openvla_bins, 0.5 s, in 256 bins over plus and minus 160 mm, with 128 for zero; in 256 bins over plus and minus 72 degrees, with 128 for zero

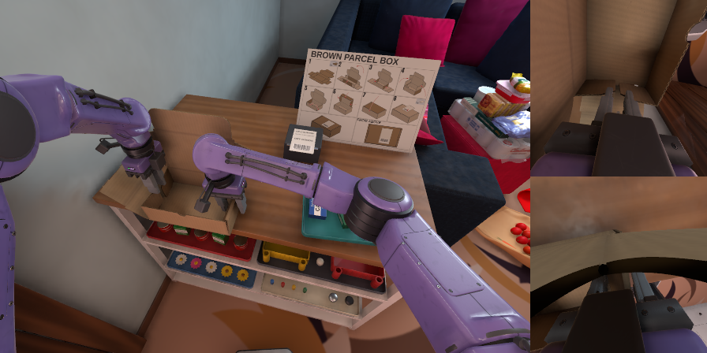R -87 83 665, 12 64 76, 97 8 -22, 43. L -301 23 663, -1 70 71, -21 70 -69, 22. Base. Head -2 48. Camera 1380, 0 -67 -74

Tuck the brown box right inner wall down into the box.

133 113 139 174 127 125 54 128 128 128 128 128 128 65 128 128 128 128 128
